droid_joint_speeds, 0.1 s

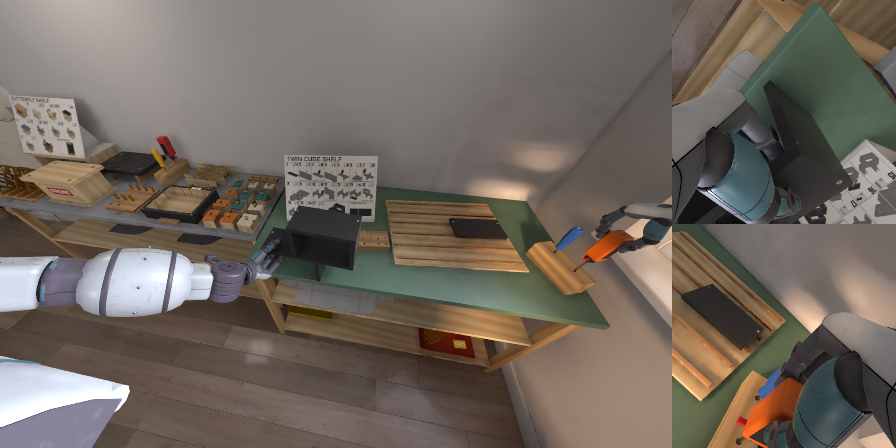R joints 58 65 -36 56 93 -62 -42, 715 -745 240, 1 0 -100, 95 33 1, 35, tips 21 28 153, 30 83 155, 6 84 154. L joints 69 71 -103 120 -13 -37 -87, 604 310 121, 96 -27 0, 0 0 100, 10, tips 20 -37 155, 29 -67 153, 6 -67 154. Torso joints 553. Base. Camera 129 13 755, 70 12 -71, 17 -99 0

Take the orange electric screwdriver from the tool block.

[0.13, 0.04, 0.02, 0.06, -0.06, -0.16, 0.10, 0.83, 0.000, 0.000, 0.000, 0.000, 0.000, 0.000, 0.000, 0.000, 0.000, 0.00, 0.00, 0.00, 0.00, 0.00, 0.00, 0.00, 1.00, 0.000, 0.000, 0.000, 0.000, 0.000, 0.000, 0.000, 0.000, 0.000, 0.000, 0.000, 0.000, 0.00]
